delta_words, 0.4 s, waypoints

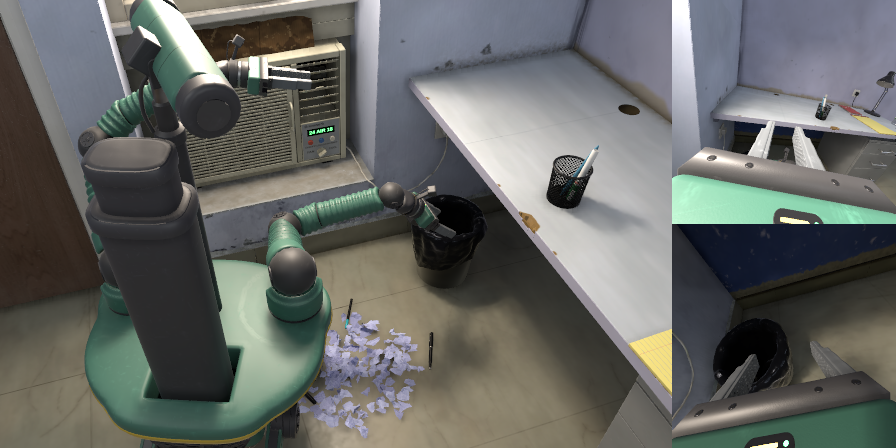R 312 1252 1358, 66 69 31, 36 7 -93, 88. L -86 752 1347, 98 18 10, 10 0 -99, 32. Camera 1628, -1 68 74, 100 1 0

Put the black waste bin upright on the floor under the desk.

R right 51 down 83 away 38 tipaway 1 cw 1 tipleft 2 L right 0 tipaway 0
